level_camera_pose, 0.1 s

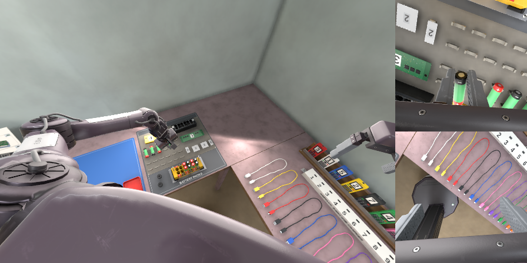R 429 352 155, 0 100 0, 94 0 -34, 110. L -150 720 411, 13 98 14, -78 18 -60, 17. Base. Head 20 54. Camera 1608, 0 82 58, 100 0 0
R607588289500600500594500466110 L462680353513598514422518440017 B500500500 E500500

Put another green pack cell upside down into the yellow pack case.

L464678348534593509440529425010
